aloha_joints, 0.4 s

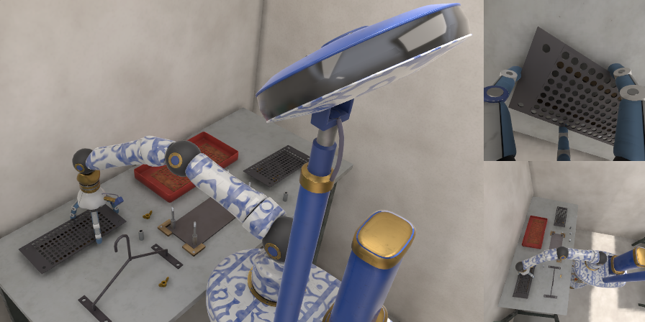R joints -2 69 29 50 -29 66 -63, 670 153 25, 0 1 -100, 2 100 1, 142, tips 0 -77 147, 71 39 146, -70 38 147. Torso joints 526. Base. Camera -316 699 1130, 48 -63 -61, -76 -64 7
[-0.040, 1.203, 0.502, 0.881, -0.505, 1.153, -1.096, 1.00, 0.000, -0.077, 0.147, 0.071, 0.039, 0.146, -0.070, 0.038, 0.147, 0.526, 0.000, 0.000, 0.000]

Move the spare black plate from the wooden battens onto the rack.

[0.019, 1.109, 0.514, 0.969, -0.487, 1.164, -1.118, 0.90, 0.000, -0.070, 0.149, 0.012, 0.026, 0.147, -0.011, 0.026, 0.148, 0.526, 0.000, 0.000, 0.000]
